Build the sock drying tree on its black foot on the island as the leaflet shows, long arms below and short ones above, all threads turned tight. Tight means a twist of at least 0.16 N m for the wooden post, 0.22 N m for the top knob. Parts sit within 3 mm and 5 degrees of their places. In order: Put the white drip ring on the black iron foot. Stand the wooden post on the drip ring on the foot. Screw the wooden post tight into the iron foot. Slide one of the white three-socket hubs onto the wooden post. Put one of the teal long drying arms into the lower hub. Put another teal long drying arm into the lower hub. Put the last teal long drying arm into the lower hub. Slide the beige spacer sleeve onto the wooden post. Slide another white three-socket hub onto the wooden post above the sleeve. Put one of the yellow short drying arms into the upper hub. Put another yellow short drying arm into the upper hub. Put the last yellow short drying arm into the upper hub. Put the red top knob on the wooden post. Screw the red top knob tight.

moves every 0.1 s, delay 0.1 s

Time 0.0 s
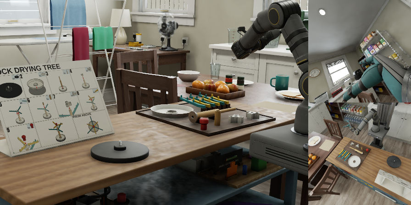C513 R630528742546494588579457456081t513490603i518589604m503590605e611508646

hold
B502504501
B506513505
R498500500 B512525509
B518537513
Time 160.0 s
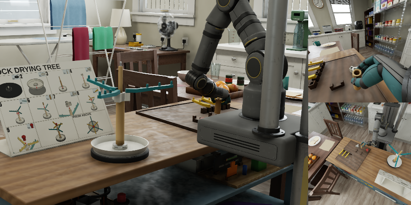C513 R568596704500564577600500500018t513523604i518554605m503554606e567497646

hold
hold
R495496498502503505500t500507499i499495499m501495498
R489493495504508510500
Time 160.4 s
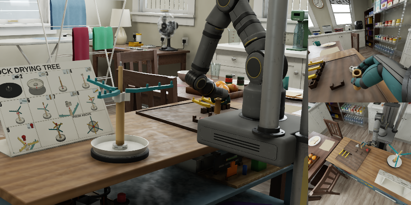C513 R568596704500564577600500500018t513523604i518554605m503554606e567497646

R482488492507513516500
R477485490508517519500
R474483488510520522500
R473482486510521523500
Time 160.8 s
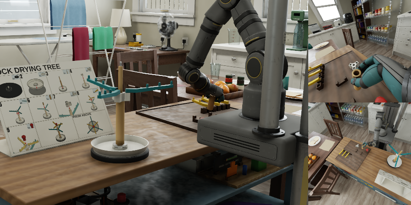C513 R561591701501557582596522484018t513522605i517553605m504554605e568495642

R472482484511523523500t501510497
R472481483511523523500t501511497i500495498
R472482483511524522500t501511497m500495498
R473482483510524521500i500494498
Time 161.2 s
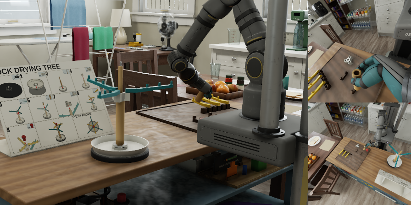C513 R550584695511546588577553463018t513523605i518553605m504554605e568492638

R473482482510524521500
R473482481511525520500
R473482481511525520500
R473482481511525520500
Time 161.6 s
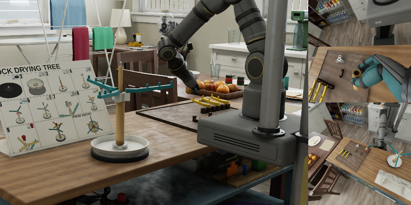C513 R541577688528539588545576452018t513523605i518553605m504554605e568491634

R474482482511526519500t500509498i499496499
R475482482511526519500t500507498m500496499
R475482483511526519500
R475481483512526518500i500496499
